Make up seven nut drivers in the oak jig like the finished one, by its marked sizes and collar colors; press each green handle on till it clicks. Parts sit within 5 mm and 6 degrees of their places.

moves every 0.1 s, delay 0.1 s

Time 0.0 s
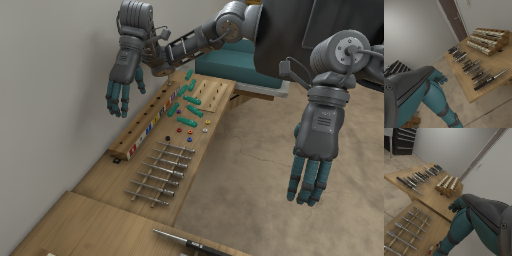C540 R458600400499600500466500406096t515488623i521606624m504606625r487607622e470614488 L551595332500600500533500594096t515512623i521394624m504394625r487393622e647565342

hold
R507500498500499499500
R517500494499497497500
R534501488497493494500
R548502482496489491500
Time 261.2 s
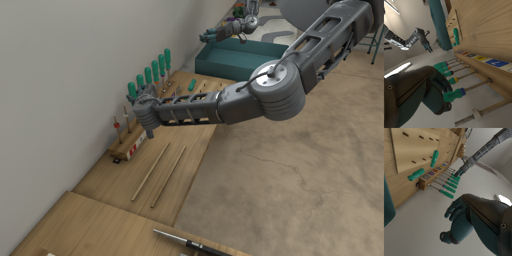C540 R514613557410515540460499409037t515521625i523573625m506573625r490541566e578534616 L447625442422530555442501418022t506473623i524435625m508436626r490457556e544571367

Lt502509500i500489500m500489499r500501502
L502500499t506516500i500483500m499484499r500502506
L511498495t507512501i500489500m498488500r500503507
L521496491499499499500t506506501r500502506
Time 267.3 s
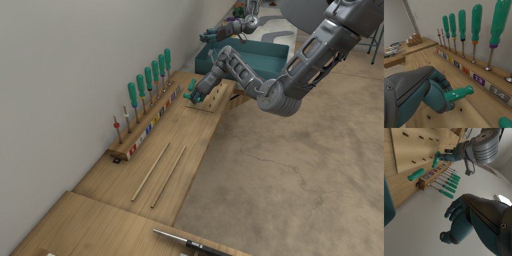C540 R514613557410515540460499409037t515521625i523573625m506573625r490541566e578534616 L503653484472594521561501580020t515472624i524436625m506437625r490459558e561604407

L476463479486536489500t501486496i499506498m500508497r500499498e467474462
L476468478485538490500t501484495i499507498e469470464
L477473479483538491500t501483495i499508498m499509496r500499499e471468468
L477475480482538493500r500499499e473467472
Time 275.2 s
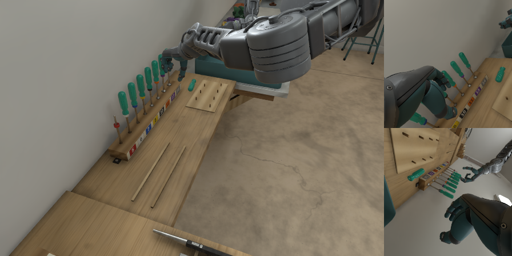C540 R514613557410515540460499409037t515521625i523573625m506573625r490541566e578534616 L483615467487598515575520437051t515486624i524421626m506420626r490460566e538546361

L524521553522473490500e507566531
L524524556519477493500e509564540
L525527560514484496500e508557548
L523531562508491498500e506546554
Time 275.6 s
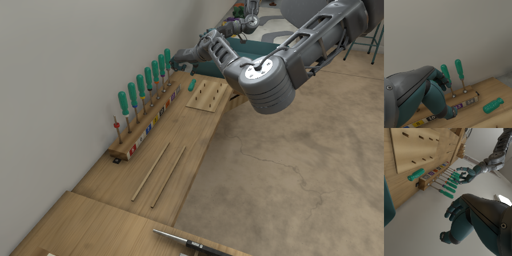C540 R514613557410515540460499409037t515521625i523573625m506573625r490541566e578534616 L492624489491592538594521473051t515486624i524421626m506420626r490460566e540572373

L521536562504496500500e505537558
L517540558e507530557
L512546551e510525554
L507545538e511519544
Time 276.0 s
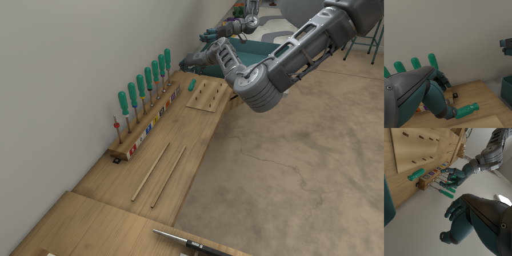C540 R514613557410515540460499409037t515521625i523573625m506573625r490541566e577534616 L500641516489590542595521479051t515486624i524421626m506420626r490460566e544590401

L502537523e509513529
L499525509e506507515
hold
L499503500
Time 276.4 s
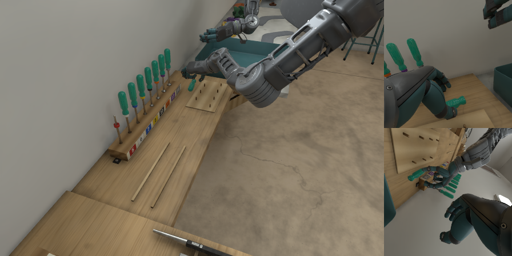C540 R514613557410515540460499409037t515521625i523573625m506573625r490541566e578534616 L501652522489590542595522479051t515486624i524421626m506420626r490460566e547594409

hold
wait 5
L499500499
hold
hold
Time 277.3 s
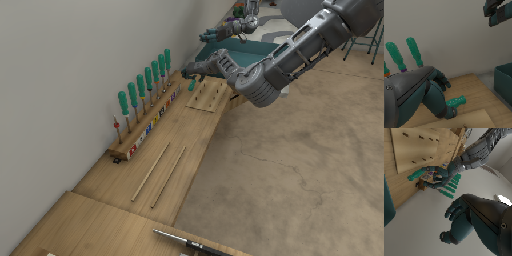C540 R514613557410515540460499409037t515521625i523573625m506573625r490541566e577534616 L500652521489590542595522479051t515486624i524421626m506420626r490460566e547594409

hold
L500508501t500495500i500505500m500505500
L499516502500500499500
L499520502i500506500m500505500
L497518501t500496500i500506500m500505500
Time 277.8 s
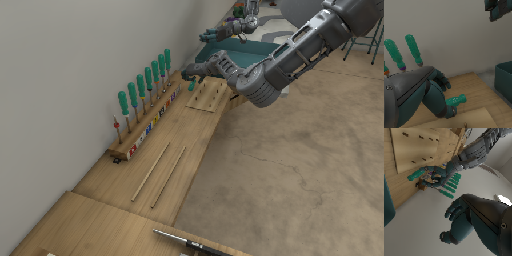C540 R514613557410515540460499409037t515521625i523573625m506573625r490541566e577534616 L500655522489590542595521479044t515483624i524424626m506424626r490460566e547594410

L497514500t500496500i500506500m500505500
L498509500i500506500m500505500
L500507500t499497501i500507500m500505500
Lt499498501i500507500m500505500
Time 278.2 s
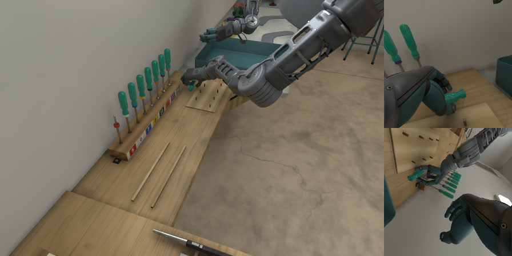C540 R514613557410515540460499409037t515521625i523573625m506573625r490541566e577534616 L499661522490590542595521479029t516476624i524432626m506430626r490460566e549596412

Lt499498501i500507500m500505500
Lt500496500i500502500m500506500
Lt500501500i500501499m500506500
Lt500498500i499504499m500501500
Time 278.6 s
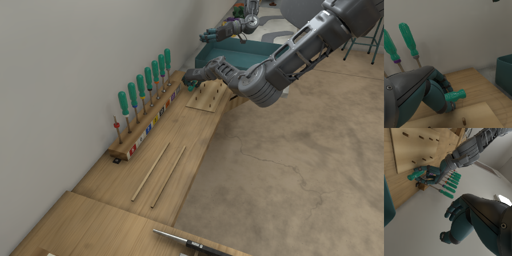C540 R514613557409515540460499409037t515521625i523573625m506573625r490541566e577534616 L499661522490590542596521479022t515474625i524436626m506436626r490460566e549596413

Lt500491498i499508498m500503498r500500499
Lt501484496i498510498m500505497r500500497
Lt501480494i498511496m500508496
Lr500500497
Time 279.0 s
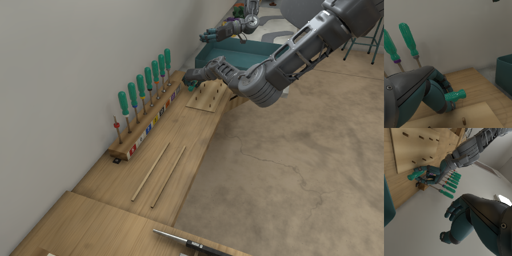C540 R514613557410515540460499409037t515521625i523573625m506573625r490541566e577534616 L499661522490590542596521479020t515473625i524438626m506437625r490460564e549596413

Li498512496r500500497
hold
Lr500500497
L499495499499500500500
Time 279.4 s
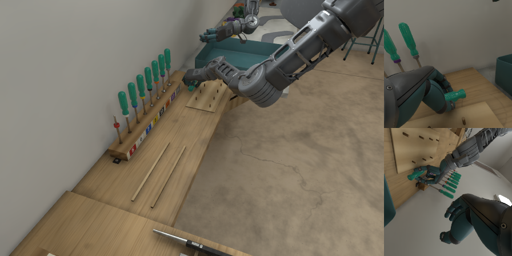C540 R514613557410515540460499409037t515521625i523573625m506573625r490541566e577534616 L499661522490590542596521479020t515472624i524438626m506437625r490460560e549596413

L499483498r500499497e490492494
L495466490495504502500t502484496i499510498m500506498
L489452477490511504500t502487497i499509498r500499498
L482449463485517506500t502485496r500499499e463453461
